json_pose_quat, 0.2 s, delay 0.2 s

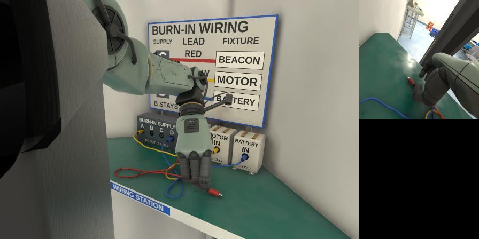R 273 -318 29, -7 -16 -98, -92 38 1, 10, tips 22 36 129, 23 77 131, 7 53 90, -14 49 80. Base. Camera -172 -136 327, 93 -24 -28, -24 -97 2
{"arm": {"position": [0.273, -0.318, 0.029], "rotation": [0.075, 0.554, -0.828, 0.046], "gripper": 0.010, "thumb": [0.022, 0.036, 0.129], "index": [0.023, 0.077, 0.131], "middle": [0.007, 0.053, 0.090], "ring": [-0.014, 0.049, 0.080]}, "base": [0.000, 0.000, 0.000]}

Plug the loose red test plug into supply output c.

{"arm": {"position": [0.267, -0.330, 0.012], "rotation": [0.079, 0.507, -0.857, 0.045], "thumb": [0.023, 0.035, 0.129], "index": [0.023, 0.078, 0.130], "ring": [-0.014, 0.048, 0.079]}}
